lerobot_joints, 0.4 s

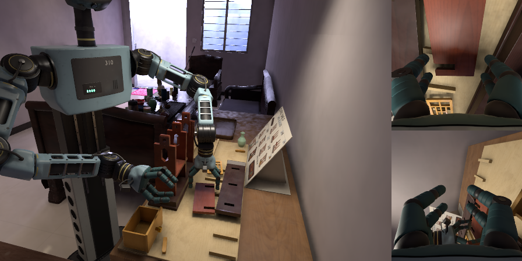R joints 45 41 -95 109 -44 -53 -84, 508 -40 164, 90 39 -21, -14 -22 -97, 35, tips 19 -26 131, 19 25 131, -19 26 131, -19 -25 131. L joints 63 41 -92 87 -111 68 -95, 479 192 49, 3 -2 -100, -82 -57 -1, 92, tips 19 54 131, 19 -54 132, -19 -54 131, -19 54 131. Torso joints 840. Base. Camera 945 -483 628, -56 73 -39, 78 62 3
{"right_j1.pos": 45.3, "right_j2.pos": 41.3, "right_j3.pos": -95.2, "right_j4.pos": 109.4, "right_j5.pos": -44.1, "right_j6.pos": -52.7, "right_j7.pos": -84.0, "right_grip.pos": 31, "right_thumb_x.pos": 18.6, "right_thumb_y.pos": -25.8, "right_thumb_z.pos": 131.3, "right_index_x.pos": 18.6, "right_index_y.pos": 25.3, "right_index_z.pos": 131.1, "right_middle_x.pos": -18.6, "right_middle_y.pos": 25.7, "right_middle_z.pos": 131.3, "right_ring_x.pos": -18.6, "right_ring_y.pos": -25.4, "right_ring_z.pos": 131.4, "left_j1.pos": 63.1, "left_j2.pos": 41.2, "left_j3.pos": -92.3, "left_j4.pos": 87.4, "left_j5.pos": -111.0, "left_j6.pos": 67.7, "left_j7.pos": -94.8, "left_grip.pos": 83, "left_thumb_x.pos": 18.6, "left_thumb_y.pos": 54.2, "left_thumb_z.pos": 131.3, "left_index_x.pos": 18.6, "left_index_y.pos": -54.2, "left_index_z.pos": 131.6, "left_middle_x.pos": -18.6, "left_middle_y.pos": -54.2, "left_middle_z.pos": 131.0, "left_ring_x.pos": -18.6, "left_ring_y.pos": 54.3, "left_ring_z.pos": 131.1, "t1.pos": 840.2, "forward.pos": 0.0, "left.pos": 0.0, "turn_left.pos": 0.0}

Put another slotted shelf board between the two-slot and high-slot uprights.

{"right_j1.pos": 45.3, "right_j2.pos": 41.3, "right_j3.pos": -95.3, "right_j4.pos": 109.4, "right_j5.pos": -44.1, "right_j6.pos": -52.7, "right_j7.pos": -84.0, "right_grip.pos": 31, "right_thumb_x.pos": 18.6, "right_thumb_y.pos": -25.0, "right_thumb_z.pos": 130.8, "right_index_x.pos": 18.6, "right_index_y.pos": 25.1, "right_index_z.pos": 131.1, "right_middle_x.pos": -18.6, "right_middle_y.pos": 25.6, "right_middle_z.pos": 131.3, "right_ring_x.pos": -18.6, "right_ring_y.pos": -25.3, "right_ring_z.pos": 131.4, "left_j1.pos": 61.7, "left_j2.pos": 40.7, "left_j3.pos": -92.8, "left_j4.pos": 86.1, "left_j5.pos": -112.3, "left_j6.pos": 65.2, "left_j7.pos": -94.9, "left_grip.pos": 82, "left_thumb_x.pos": 18.6, "left_thumb_y.pos": 54.3, "left_thumb_z.pos": 131.2, "left_index_x.pos": 18.6, "left_index_y.pos": -54.5, "left_index_z.pos": 131.6, "left_middle_x.pos": -18.6, "left_middle_y.pos": -54.0, "left_middle_z.pos": 131.3, "left_ring_x.pos": -18.6, "left_ring_y.pos": 54.9, "left_ring_z.pos": 131.3, "t1.pos": 840.3, "forward.pos": 0.0, "left.pos": -0.1, "turn_left.pos": 0.0}
